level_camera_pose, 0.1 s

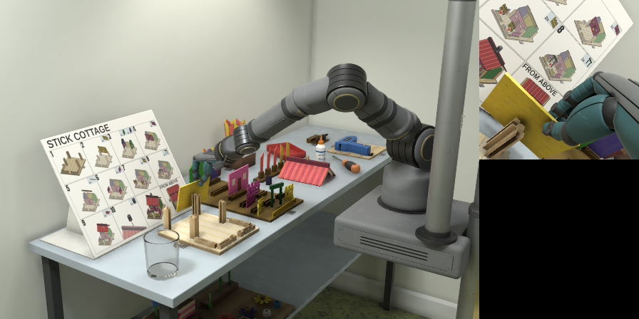R -110 558 1564, -23 95 20, -73 -30 61, 0, tips 13 32 104, 18 44 106, 4 44 105. Base. Camera 653, 0 30 95, 100 0 0
R473640641477595520427470561000t500500500i500500500m500500500 B500500500

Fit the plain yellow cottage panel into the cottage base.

R472635641t501508497i500494497m500497499
